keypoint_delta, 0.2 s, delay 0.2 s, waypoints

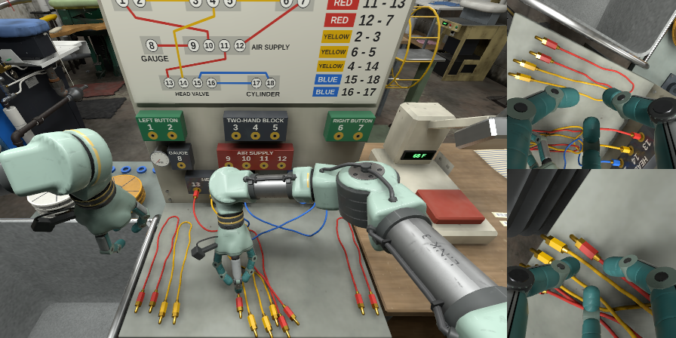R -38 595 279, 8 88 -46, -15 47 87, 27, tips 0 -21 147, 19 11 147, -19 11 147. L -270 437 308, -12 97 21, -84 -21 50, 27, tips 0 21 147, 19 -11 146, -19 -11 147. Base. Head 0 40. Camera 1531, 0 65 76, 100 0 0

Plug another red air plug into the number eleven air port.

R498503501497498495498503503t500500500i500500500m500500500 L486494502488507456506501469i500500500m500500500 B500500500 E502500
